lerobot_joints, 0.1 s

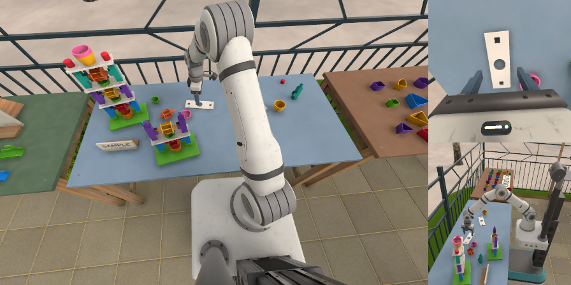R joints -18 44 90 0 46 -63, 631 179 66, 0 0 -100, -99 16 0, 74. Torso joints 410. Base. Camera -11 145 704, 49 -4 -87, -8 -100 0
{"j1.pos": -17.5, "j2.pos": 44.3, "j3.pos": 90.0, "j4.pos": -0.3, "j5.pos": 45.6, "j6.pos": -62.9, "grip.pos": 67, "t1.pos": 410.1, "forward.pos": 0.0, "left.pos": 0.0, "turn_left.pos": 0.0}

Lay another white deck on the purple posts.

{"j1.pos": -17.5, "j2.pos": 44.6, "j3.pos": 90.1, "j4.pos": -0.3, "j5.pos": 45.2, "j6.pos": -62.9, "grip.pos": 67, "t1.pos": 410.0, "forward.pos": 0.0, "left.pos": 0.0, "turn_left.pos": 0.0}
